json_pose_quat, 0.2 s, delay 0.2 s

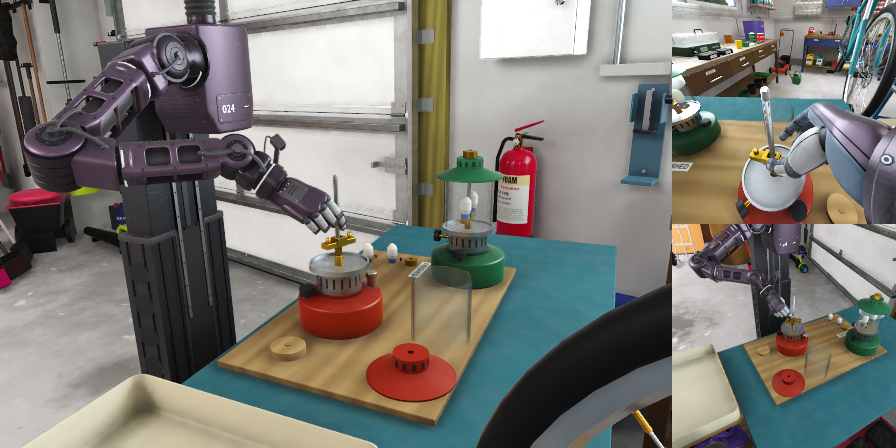R 441 -174 1024, 19 62 -77, 96 -29 0, 18, tips 13 18 105, 13 60 105, 6 36 63, -8 34 56, -18 32 50. Base. Camera 866 -955 1281, -45 85 -28, 89 46 -4
{"arm": {"position": [0.441, -0.174, 1.024], "rotation": [0.203, -0.753, -0.562, -0.275], "gripper": 0.018, "thumb": [0.013, 0.018, 0.105], "index": [0.013, 0.060, 0.105], "middle": [0.006, 0.036, 0.063], "ring": [-0.008, 0.034, 0.056], "little": [-0.018, 0.032, 0.050]}, "base": [0.000, 0.000, 0.000]}

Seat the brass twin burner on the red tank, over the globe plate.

{"arm": {"position": [0.444, -0.165, 1.000], "rotation": [0.202, -0.755, -0.559, -0.276], "middle": [0.005, 0.036, 0.062], "ring": [-0.008, 0.034, 0.055]}}
